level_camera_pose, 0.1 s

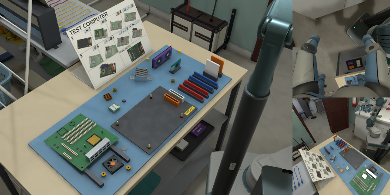R 717 743 798, 0 100 0, -98 0 21, 160, tips 0 -93 158, 93 0 158, 0 93 158, -93 0 158. Base. Camera 1070, 0 72 70, 100 -1 0
R679686450500600500402500521160t500500500i500500500m500500500r500500500 B500500500

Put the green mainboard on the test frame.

B505500519
